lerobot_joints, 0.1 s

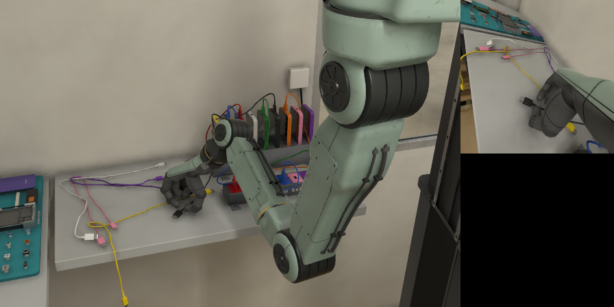R joints 67 14 100 24 -85 -25, 384 -456 851, 7 11 -99, 81 -58 0, 6, tips 22 39 129, 24 74 130, 8 53 90, -14 48 80. Torso joints 645. Camera 285 672 1612, -2 -88 -47, -100 2 -1
{"j1.pos": 67.5, "j2.pos": 13.6, "j3.pos": 100.3, "j4.pos": 24.0, "j5.pos": -84.7, "j6.pos": -25.4, "grip.pos": 5, "thumb_x.pos": 22.2, "thumb_y.pos": 38.6, "thumb_z.pos": 128.7, "index_x.pos": 23.7, "index_y.pos": 74.5, "index_z.pos": 130.3, "middle_x.pos": 7.7, "middle_y.pos": 52.8, "middle_z.pos": 89.9, "ring_x.pos": -13.8, "ring_y.pos": 48.4, "ring_z.pos": 79.7, "t1.pos": 645.2}

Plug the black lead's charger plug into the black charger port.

{"j1.pos": 67.4, "j2.pos": 13.2, "j3.pos": 99.7, "j4.pos": 24.0, "j5.pos": -83.6, "j6.pos": -25.8, "grip.pos": 5, "thumb_x.pos": 22.0, "thumb_y.pos": 38.0, "thumb_z.pos": 128.7, "index_x.pos": 23.6, "index_y.pos": 74.6, "index_z.pos": 130.3, "middle_x.pos": 7.6, "middle_y.pos": 52.9, "middle_z.pos": 89.9, "ring_x.pos": -13.1, "ring_y.pos": 48.3, "ring_z.pos": 79.1, "t1.pos": 645.2}
